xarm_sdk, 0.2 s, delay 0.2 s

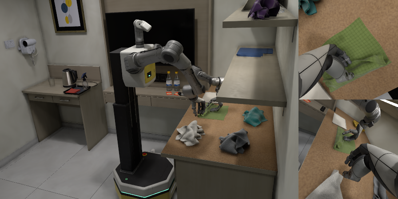R 513 -116 104, 0 0 -100, 43 90 0, 25, tips 15 30 134, 25 71 136, 7 71 135, -11 71 131. L 553 158 35, -77 1 -64, -64 0 77, 29, tips 15 -28 134, 25 -73 135, 7 -72 135, -12 -75 132. Base. Camera 884 -1787 887, -37 85 -36, 92 38 -7
right.set_servo_cartesian([513.0, -115.6, 103.9, 179.9, 0.1, 154.8])
right.set_gripper_position(203)
right.move_thumb(15.2, 30.1, 134.2)
right.move_index(24.9, 70.9, 135.6)
right.move_middle(6.8, 71.2, 135.2)
right.move_ring(-11.2, 71.4, 131.3)
left.set_servo_cartesian([552.8, 158.4, 34.5, 129.7, 0.2, -90.4])
left.set_gripper_position(236)
left.move_thumb(14.8, -27.6, 134.4)
left.move_index(25.0, -73.4, 135.3)
left.move_middle(6.6, -71.9, 134.6)
left.move_ring(-11.6, -74.6, 131.5)
base.move(0.0, 0.0, 0.0)

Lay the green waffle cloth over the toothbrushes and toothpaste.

right.set_servo_cartesian([513.2, -115.6, 103.7, 179.9, 0.1, 154.8])
right.set_gripper_position(206)
right.move_thumb(14.9, 30.1, 134.6)
right.move_index(25.1, 70.7, 135.8)
right.move_middle(6.7, 70.6, 135.3)
right.move_ring(-11.3, 70.6, 131.2)
left.set_servo_cartesian([563.4, 159.4, 38.5, 133.9, 0.1, -90.3])
left.set_gripper_position(267)
left.move_thumb(14.6, -27.1, 134.4)
left.move_index(25.0, -74.7, 135.3)
left.move_middle(6.6, -75.6, 135.6)
left.move_ring(-11.6, -74.8, 131.5)
